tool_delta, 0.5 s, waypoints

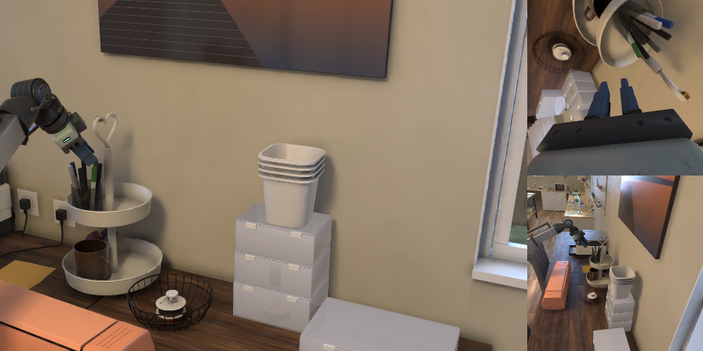R -409 444 1430, 37 77 53, -44 -35 82, 22. Camera 1628, 1 32 95, 100 -3 0

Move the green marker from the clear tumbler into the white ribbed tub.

R533563525503498467500
